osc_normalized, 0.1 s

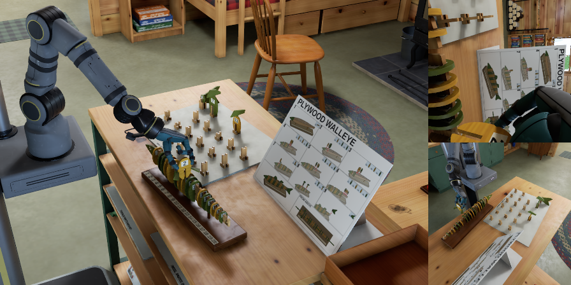R 365 -351 172, 9 -63 -77, 99 15 -1, 23, tips 14 14 104, 13 62 105, 6 38 52. Base. Camera -117 -1556 1059, 36 76 -53, 90 -43 0

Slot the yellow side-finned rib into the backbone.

[0.000, 0.007, 0.003, 0.000, 0.000, 0.000, 0.79, 0.000, 0.000, 0.000, 0.000, 0.000, 0.000, 0.000, 0.000, 0.000, 0.000, 0.116, 0.000]
